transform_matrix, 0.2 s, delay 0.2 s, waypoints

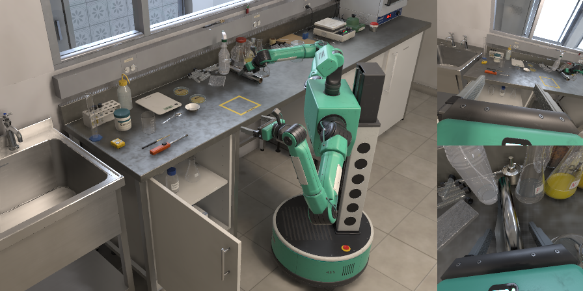R 434 -638 936, 47 -55 -69, -76 -65 1, 82. L 462 425 1181, 68 -72 -17, -72 -69 4, 110. Camera 611 2112 2155, 0 -84 -54, -100 1 0
right matrix: 0.452 -0.758 0.471 0.434 -0.518 -0.652 -0.553 -0.638 0.726 0.006 -0.687 0.936; gripper: 0.082
left matrix: 0.139 -0.722 0.677 0.462 -0.096 -0.690 -0.717 0.425 0.986 0.035 -0.165 1.181; gripper: 0.110

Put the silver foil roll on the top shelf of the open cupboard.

right matrix: 0.451 -0.757 0.473 0.436 -0.517 -0.653 -0.553 -0.639 0.727 0.005 -0.686 0.924
left matrix: 0.138 -0.723 0.677 0.462 -0.095 -0.690 -0.717 0.425 0.986 0.035 -0.164 1.180
